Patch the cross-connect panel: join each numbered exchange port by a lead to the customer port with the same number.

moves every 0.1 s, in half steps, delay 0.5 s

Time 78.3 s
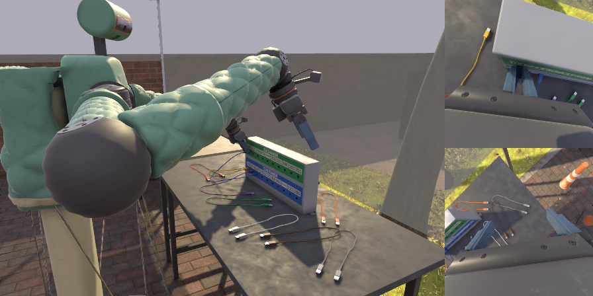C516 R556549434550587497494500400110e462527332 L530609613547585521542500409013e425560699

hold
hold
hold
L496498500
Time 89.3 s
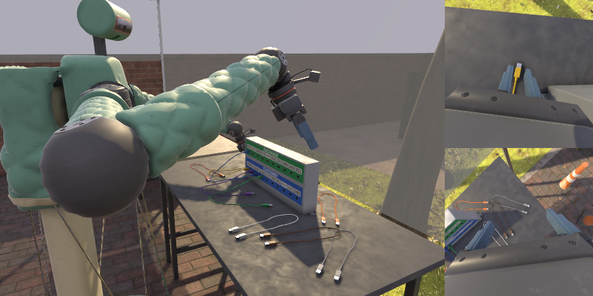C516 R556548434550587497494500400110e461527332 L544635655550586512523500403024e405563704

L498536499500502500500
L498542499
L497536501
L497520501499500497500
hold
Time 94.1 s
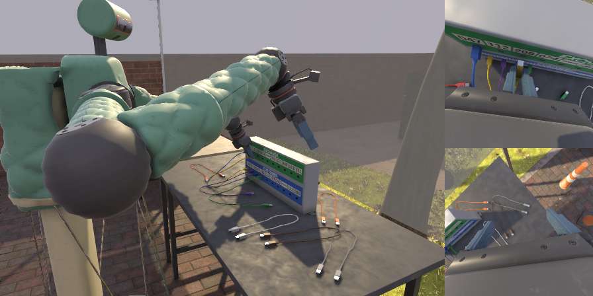C516 R556548434550587497494500400110e462527332 L534609591547586521541500409013e444572687

L495498502
hold
hold
L497496501
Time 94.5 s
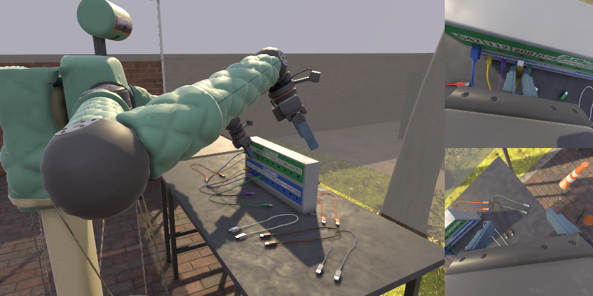C516 R556548434550587497494500400110e462527332 L534608590547586522542500409013e445572686

hold
hold
L506498507
L515498510
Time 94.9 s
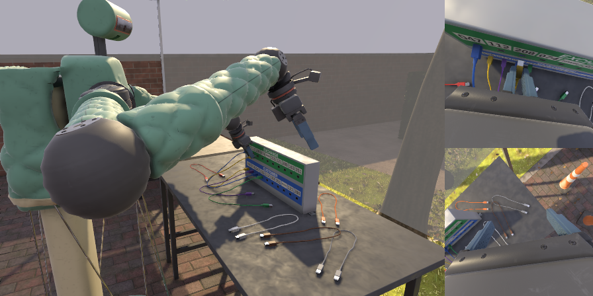C516 R556548434550587497494500400110e462527332 L534609590547586522542500409013e444572687

L518498509
L516498508
L513498510
L513498510
L515498510
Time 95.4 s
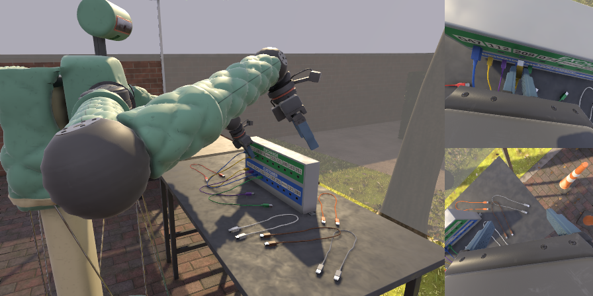C516 R556548434550587497494500400110e462527332 L536608591547586522542500409013e444571687

L519498512
hold
hold
hold
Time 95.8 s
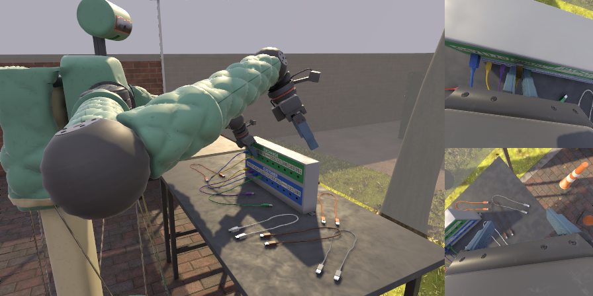C516 R556548434550587497494500400110e462527332 L538608592546586521542500409013e445571687

L510498508
L504498506
L499498504
L495498502
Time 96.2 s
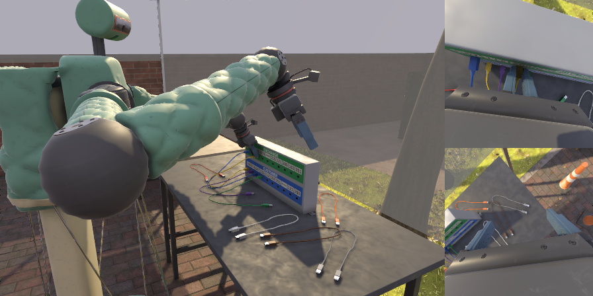C516 R556548434550587497494500400110e462527332 L539608593545587521542500409013e445571686

hold
hold
L496498500501500498511
hold
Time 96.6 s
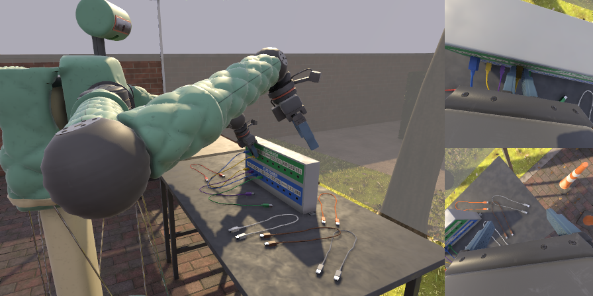C516 R556549434550587497494500400110e462527332 L539608593546586521542500409013e445571686

hold
hold
hold
hold
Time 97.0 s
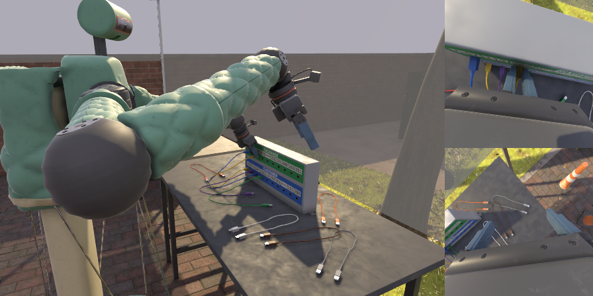C516 R556548434550587497494500400110e462527332 L539608593547586522542500409013e445571687

hold
R508508514500510500460 L479472505500498500500
R521522528500522500460 L460450514500492500500
R536538546498536499460 L442450548499482502500
R548552559498548499460e626492562 L431460583499472502500
R556560571498556499460e642492577 L426466606500468500500
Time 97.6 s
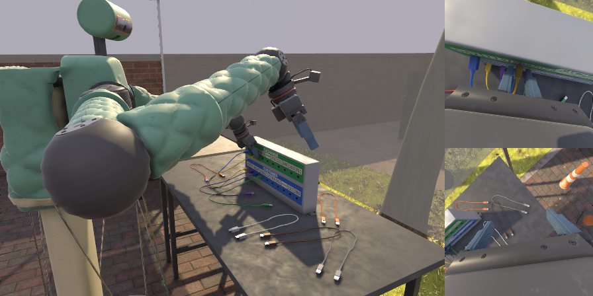C516 R556548434550587497494500400110e462527332 L539609593547585522542500409024e445571687

R559562575499560497460 L424466612500466500500
R559568575501562498500 L421462613500464500500
R558568572500562500500 L425458608500462500500
R558568572500560500500 L427456604499464502500
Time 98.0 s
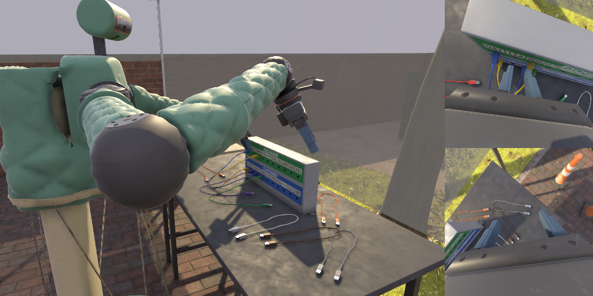C516 R562555441548587487474500403072e473526337 L530600599544586526550500413024e441567690

R558570577498562499500e615520623 L425454608499464502500
R557568578499562497500 L427454609500464500500
R557568580499562497500 L425450610500462500500
R555568578500562500500 L427450604500464500500
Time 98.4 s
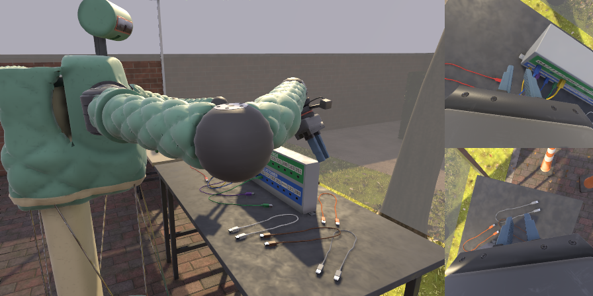C516 R575570456538586467435500424024e502526355 L515593623537586536570500429024e420560701

R556566576500560500500 L428452601499464502500
R555572573501558498500 L429452599499466502500
R552580570499556497500e562428638 L434454590500468500500
R543592560501548498500 L449464570500474500500
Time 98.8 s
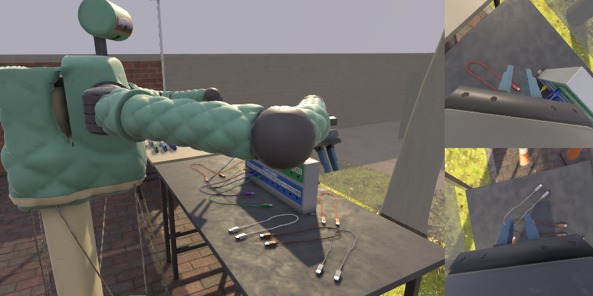C516 R588585472520586453408499461024e525530379 L499584646526586544587500450024e397550708

R543598549501544496500 L462472547500482500500
R523616528501524498500e525520589 L480488522502492501500
R509610506
R500588496503500499500
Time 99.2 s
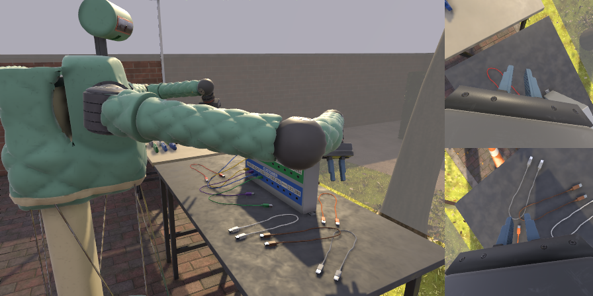C516 R600602489497586448400499504024e539540404 L484574668513587548597500474024e374539710

R493566495 L498494495
R494532498
hold
R498498499
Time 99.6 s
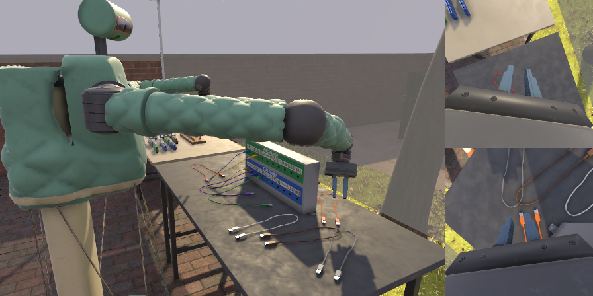C516 R607626498486585450404500528024e547535427 L478570677508587549599500485024e363535709

R498500499500500500500
hold
hold
L500496496
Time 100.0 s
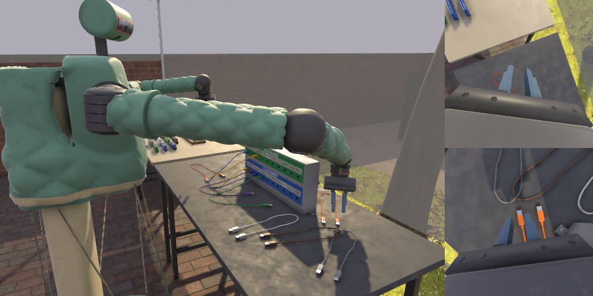C516 R607635498486586450404500528024e547539428 L478570677508586550599500485024e362534709

R498498495 L501496492
L501496492
R500498496
L499496497
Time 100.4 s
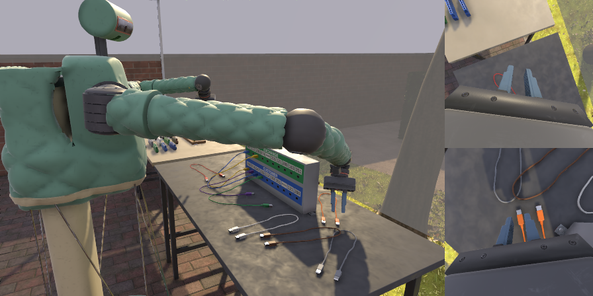C516 R607635498486585450404500528024e547540428 L478570677508586550599500485024e362534709

hold
L499496497
R496512499
R496532499500502500500
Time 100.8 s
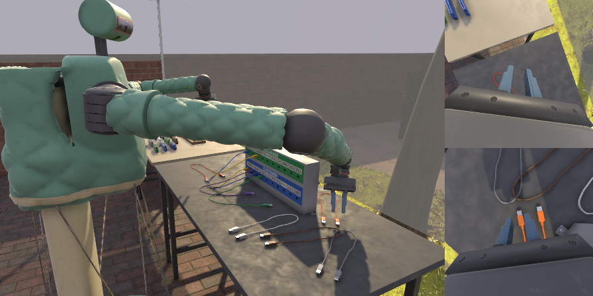C516 R607635498486586450404500528024e547540428 L478570676508586550599500485024e363535709

R496542499
R499538497
R497524497
R497508497
R499498497
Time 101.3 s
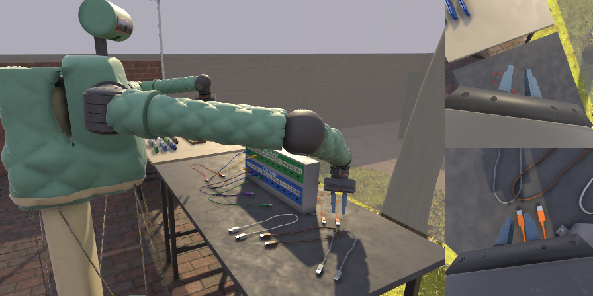C516 R606637498485586450404500528024e547540428 L478570677508586550599500485024e363535709

hold
hold
hold
hold
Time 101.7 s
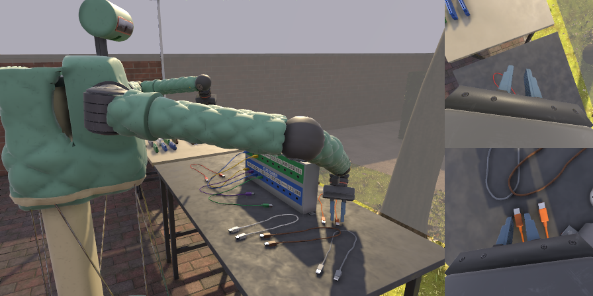C516 R606645498485585450404500529024e547545430 L478570677508586550599500485024e363535710

R498496499
R498496499
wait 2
R499498497500500500476
hold
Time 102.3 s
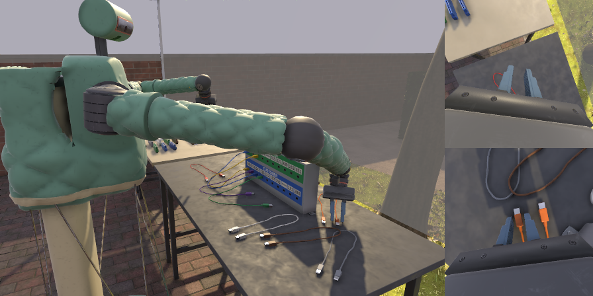C516 R606645498485585450404500529024e547545430 L478570677508586550599500485024e363535710

hold
hold
hold
hold
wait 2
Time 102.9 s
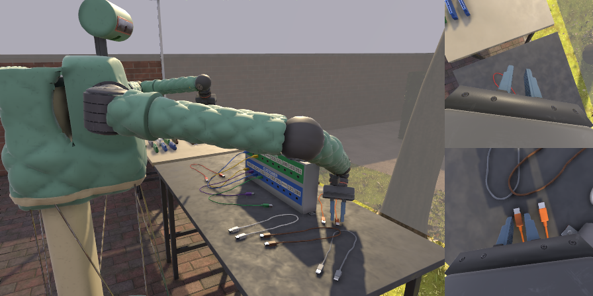C516 R606644498485585450404500529014e547545430 L478570677508586550599500485024e363535710

R501466498
R501432496
R501400496
R497384497
R494368498
R485372490500496500500e496438483 Le514506501
R458388475500484500500
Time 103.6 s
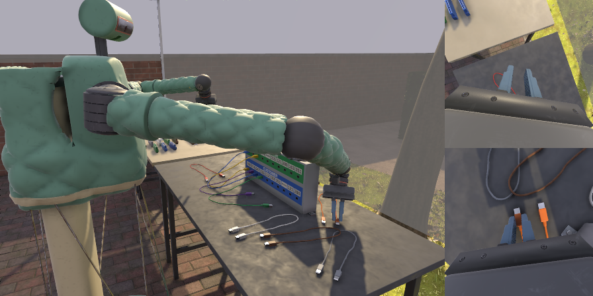C516 R607642498485585450404500528013e547544430 L478570677508586550599500485024e363535710

R428414459500474500500e476442435
R405450446499468502500e469442430 Le513504499
R393476439499464502500e466452427
R387498436499460502500
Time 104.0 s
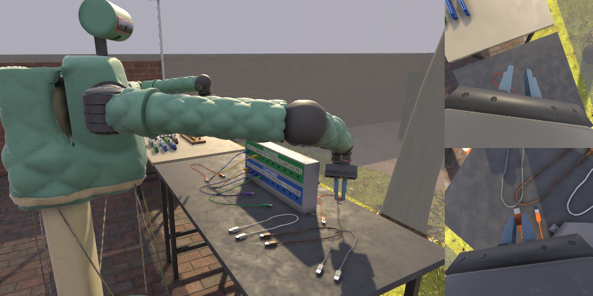C516 R606619498486586450404500528013e547532424 L478570676508586550599500485024e363535709

R386516436499460502500
R389518439499460502500
R389518444501460503500e455506422
R385520448501456503500e455506433
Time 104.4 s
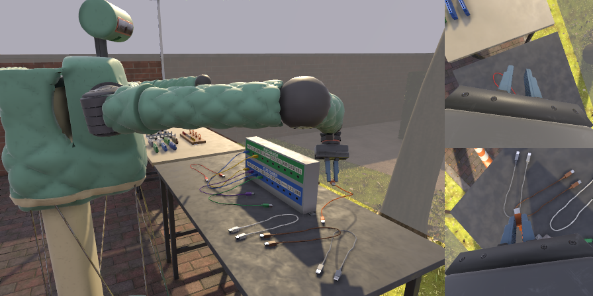C516 R591600489496586448400501508013e539515405 L478570676508586550599500485024e363534710

R387520460500450500500e459508441
R397524488500444500500e472526457
R419522520499440502500e495526490
R447524559499438502500
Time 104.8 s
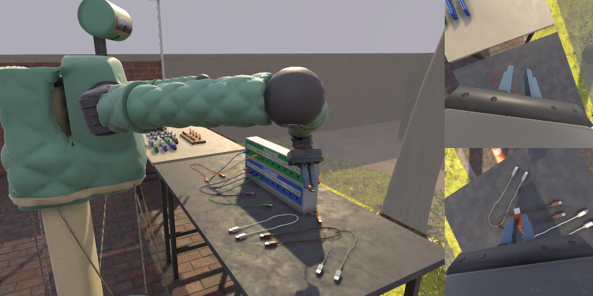C516 R570602478510585449402501482013e531515390 L478570676508586550599500485024e363534710

R473520590500440500500
R494518614500442500500
R505516629500442500500e564496600
R509516635502442501500e559494611
